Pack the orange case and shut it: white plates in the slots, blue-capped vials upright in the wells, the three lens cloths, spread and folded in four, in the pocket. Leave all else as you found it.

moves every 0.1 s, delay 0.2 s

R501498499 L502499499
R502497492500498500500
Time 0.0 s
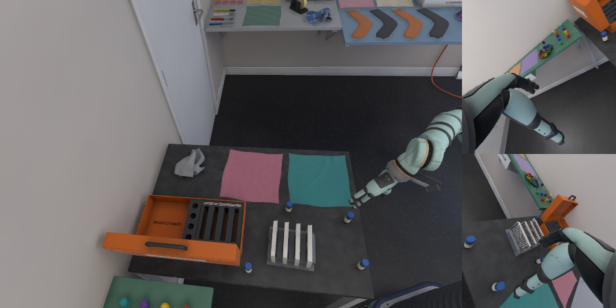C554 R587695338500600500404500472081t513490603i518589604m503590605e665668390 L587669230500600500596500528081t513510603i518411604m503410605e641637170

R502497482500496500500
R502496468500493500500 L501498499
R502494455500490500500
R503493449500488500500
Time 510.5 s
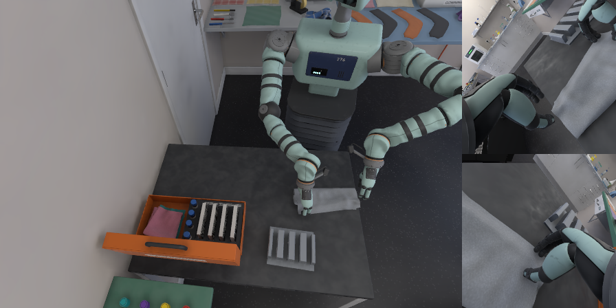C554 R551753361501599515493515401032t513517604i517562606m504562605e522704446 L602737368500600498520502598035t513484604i517437605m504438605e671656405

R499499494495498500500t500499500i500501500m500499500
R498499497493499501500
R498499501492500501500
R499499502492499500500
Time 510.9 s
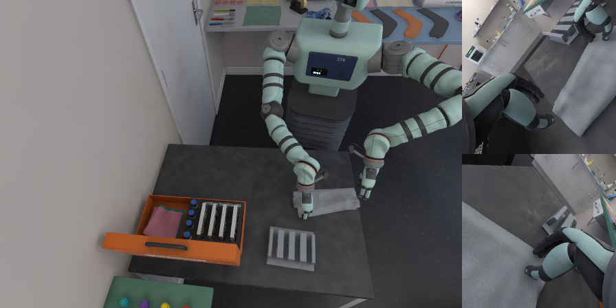C554 R551753357501600509494509401027t513520604i517558605m504560605e523702445 L602737368500600498520502598035t513484604i517437605m504438605e671656405

R499499502493499500500
R500499502495500500500
R500499502496500500500
hold
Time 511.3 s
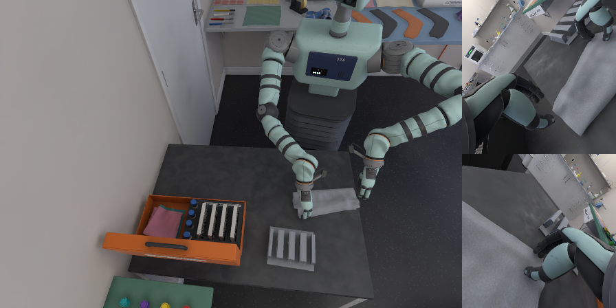C554 R551753357500600499495499400028t513519604i517559605m504560605e519706448 L602737369500600498520502598035t513484604i517437605m504438605e671656405

hold
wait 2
R500501501t500500501
hold
hold
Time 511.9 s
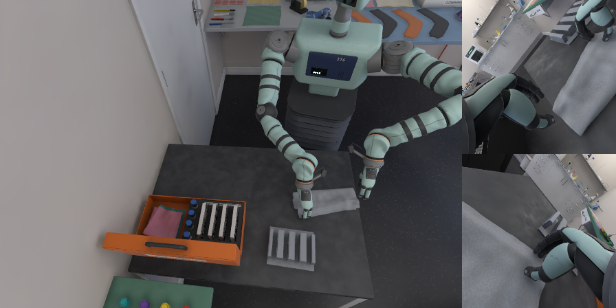C554 R551753357500600497495497400028t513519604i517559605m504560605e519707449 L602737368500600498520502598035t513484604i517437605m504438605e671656405

R499502501
hold
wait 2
Rt500506500i500496500m500495500
hold
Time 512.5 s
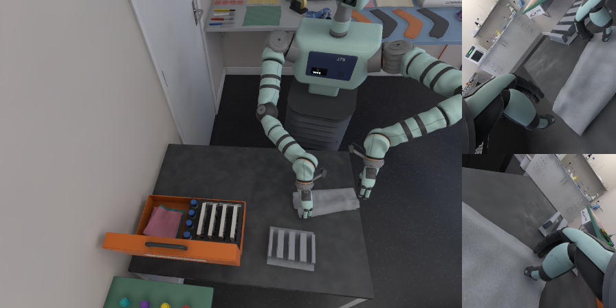C554 R551753357500600497495497400028t512519605i517559605m504560605e519706448 L602737369500600498520502598035t513484604i517437605m504438605e670656405

R499501502t500507499i500496500m500495500
Rt501507499i500496500m500495500
Ri500496500m500495500
Ri500496500m500495500
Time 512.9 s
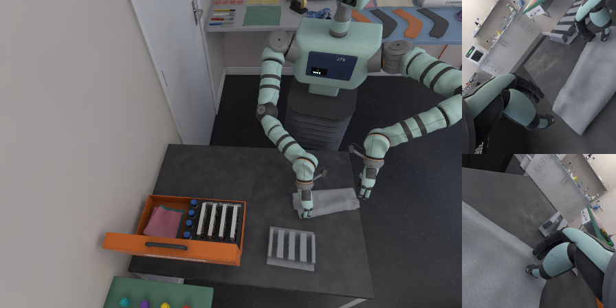C554 R551753357500600497495497400018t512524605i517555605m504555605e519707449 L602737369500600498520502598035t513484604i517437605m504438605e670656405

Rt500503500i500496500m500495500
R499501501t500503500i500496500m500495500
Ri500495500m500495500
Rt500503500i500495500m500495500
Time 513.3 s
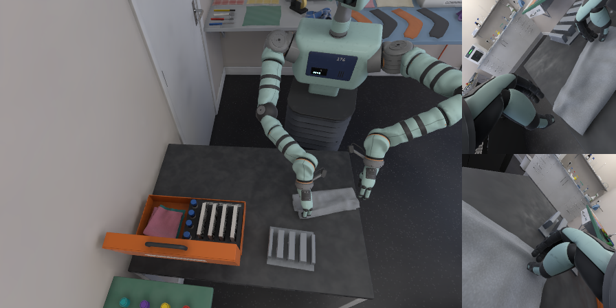C554 R551753357500600497495497400008t513529604i517550605m504548605e519707449 L602737369500600498520502598035t513484604i517437605m504438605e671656405

Rt500504500i500495500m500495500
Ri500495500m500495500
R499502501t500504500i500494499m500494499
Rt500505500i500494498m500495499
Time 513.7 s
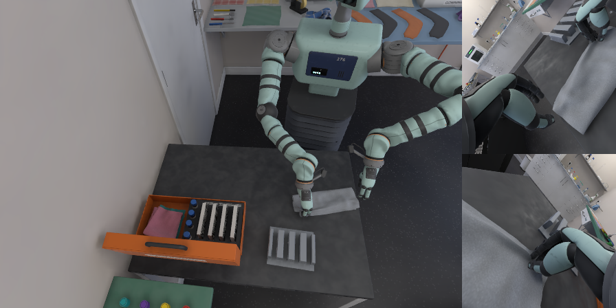C554 R551753357500600497495497400000t512531604i517545606m504543606e519707449 L602737369500600498520502598035t513484604i517437605m504438605e671656405

Rt501504499i500496499m500498499
R498501502t502513496i499492497m500495497
Rt503520491i499487494m501492495
R499502501t503522490i498485493m501490495
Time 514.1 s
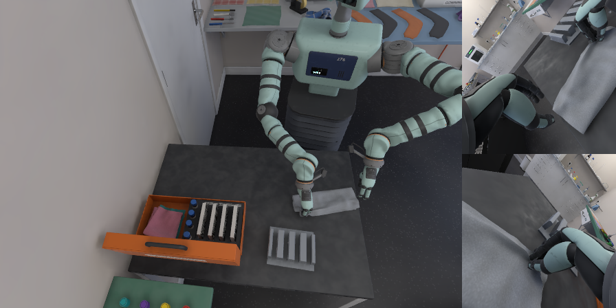C554 R551753357500600497495497400000t512532605i518542605m503542606e519707449 L602737369500600498520502598035t513484604i517437605m504438605e670656405

hold
Rt503519492
Ri499490495
hold
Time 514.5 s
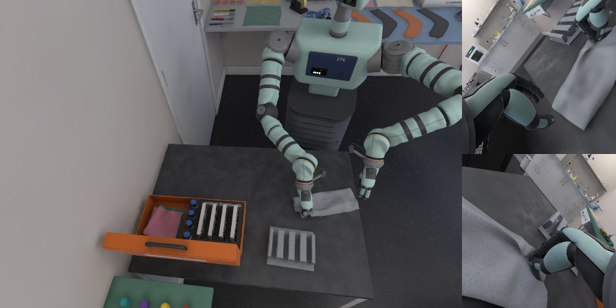C554 R551754357500600497495497400000t512535604i518538604m505540606e519707449 L602737369500600498520502598035t513484604i517437605m504438605e671656405

Ri498489494
Rt503520491
hold
hold
hold
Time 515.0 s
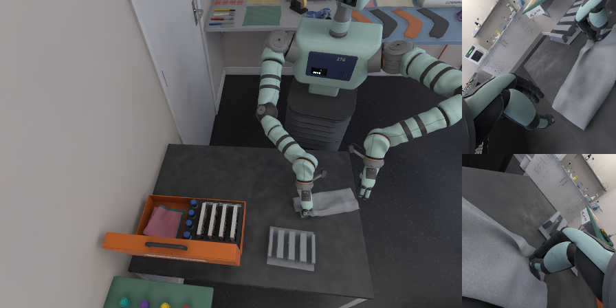C554 R551754357500600497495497400000t512534604i517539604m505540606e519707449 L602737369500600498520502598035t513484604i517437605m504438605e671656405

hold
R499502502
hold
R499501502
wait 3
R499502502
hold
hold
R499496503
R499489504501500500500
R499481505502500500500
R500475508502499500500
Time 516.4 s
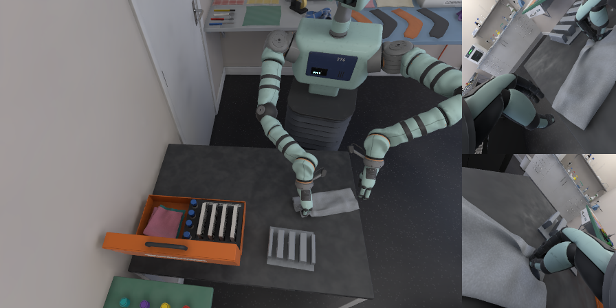C554 R551752357500600497495497400000t512534604i517539604m505540606e518707449 L602737368500600498520502598035t513484604i517437605m504438605e671656405

R500473512
R498475514499500500500
R498477516498500500500
R498478517497500500500
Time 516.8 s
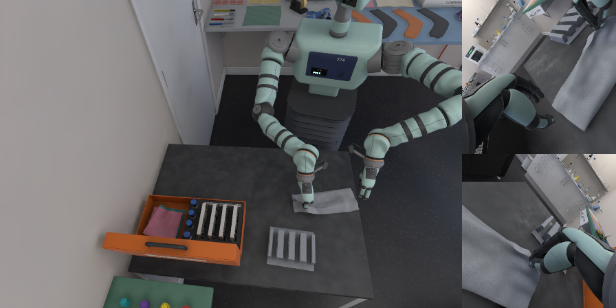C554 R550741361500600498496498400000t513534604i517539604m505540606e514706450 L602737369500600498520502598035t513484604i517437605m504438605e671656405

R499480516
R499482514498500500500
R499487511
R499491508499500500500
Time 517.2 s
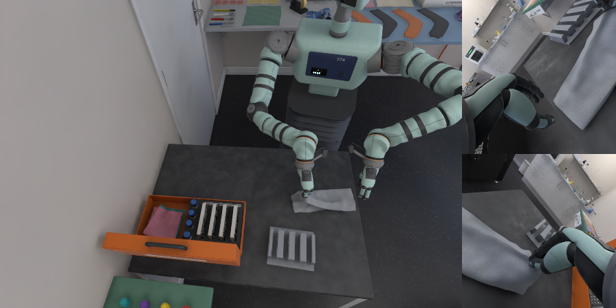C554 R550733368500600494496494400000t513534604i517539604m505540606e509708453 L602737368500600498520502598035t513484604i517437605m504438605e671656405

hold
R500497502
hold
hold
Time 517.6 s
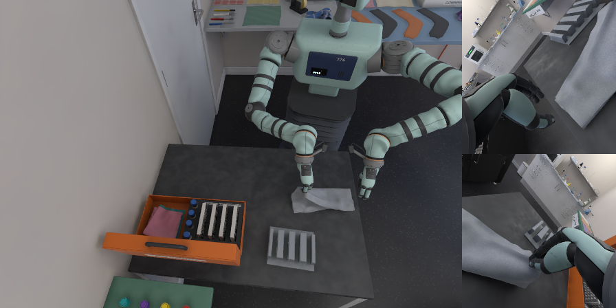C554 R550731369500600493496493400000t513534604i517539604m505540606e507709453 L602737368500600498520502598035t513484604i517437605m504438605e671656405

R499496506
R499492512
R500489519499500500500e491502505
R500487523
R500486524499500500500
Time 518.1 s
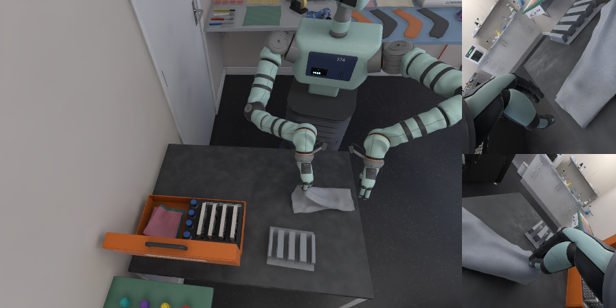C554 R550729373500600493496492400000t513534604i517539604m505540606e505709455 L602737368500600498520502598035t513484604i517437605m504438605e671656405

R500486525
R500489526499500500500
R500492526499500500500
R500496527499500500500
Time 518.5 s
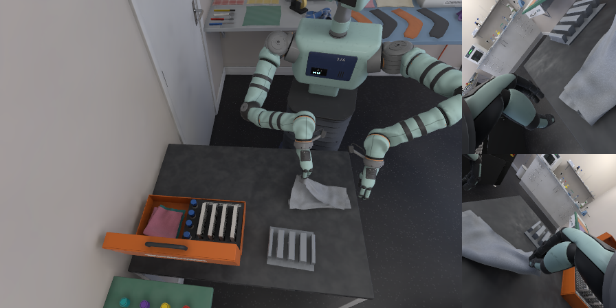C554 R550724382500600491496491401000t513534604i517539604m505540606e502711458 L602737369500600498520502598035t513484604i517437605m504438605e671656405

R500499528498500500500
R499502528498500500500
R499504528498500500500
R500506527498500500500
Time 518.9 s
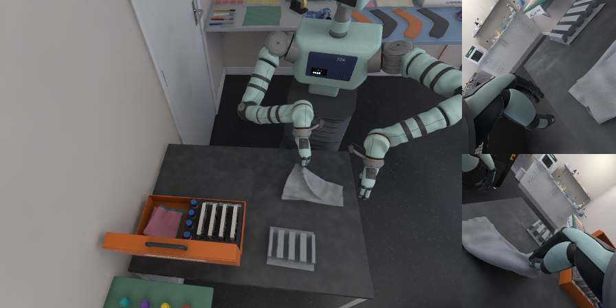C554 R550723394500599487496487401000t513534604i517539604m505540606e498717465 L602737368500600498520502598035t513484604i517437605m504438605e671656405

R499508527498500501500
R499510526
R500512524499500500500
R500515522499500500500
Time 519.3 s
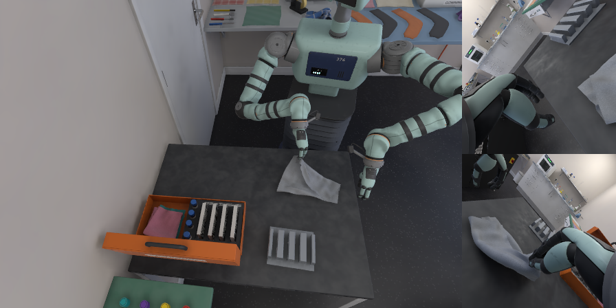C554 R550725404500599483496483401000t513534604i517539604m505540606e496721471 L602737369500600498520502598035t513484604i517437605m504438605e671656405

R500517520499500500500
R500518519499500500500e492507519
R500518519499500500500e492505519
R500516517499500500500e494505518
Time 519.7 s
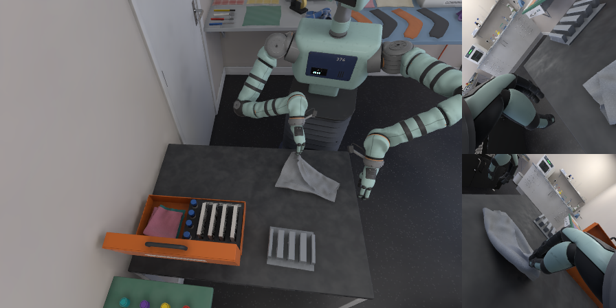C554 R550733415500598481496481402000t513535604i517539604m505540606e493727482 L602737369500600498520502598035t513484604i517437605m504438605e671656405

R500514515e495504516
R500510512e496503512
R500506508e497502507
R500503504e498501503
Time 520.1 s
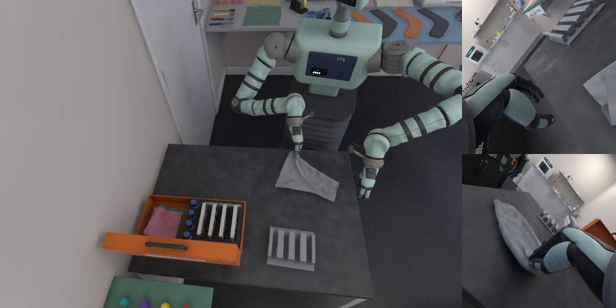C554 R550740421500598480496480402000t513535604i517539604m505540606e491728488 L602737369500600498520502598035t513484604i517437605m504438605e671656405

R500500502e499500501
Re499499500
R500498501499500500500
hold
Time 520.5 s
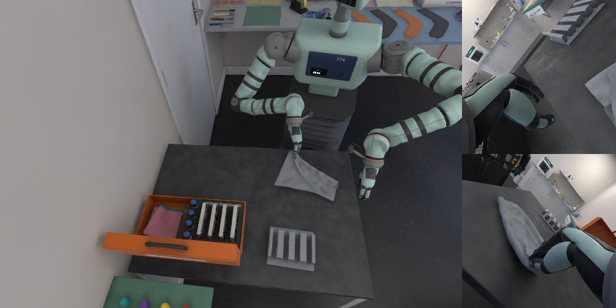C554 R550742423500598480496480402000t513535604i517539604m505540606e490729490 L602737368500600498520502598035t513484604i517437605m504438605e670656405

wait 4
R500499500
hold
hold
hold
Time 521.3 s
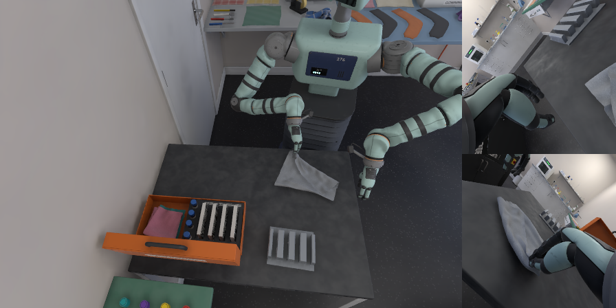C554 R550742423499598479496479402000t513535604i517539604m505540606e490729491 L602737369500600498520502598035t513484604i517437605m504438605e670656405

R500501501501500500500t502516493i499491496m499494496 L496499502500501500500t500498500i500502500
R500503501t501503498i500503500m499505499 L491499504500503500500t500491499i500506499m500503500
R500506501502500500500t500488501i500514502m499515500 L486500506500505500500t500497500i500502500m500501500
R500508501503500500500t500482501i500519501m500518500 L482500507500506500500t500490498i500506499m500504499
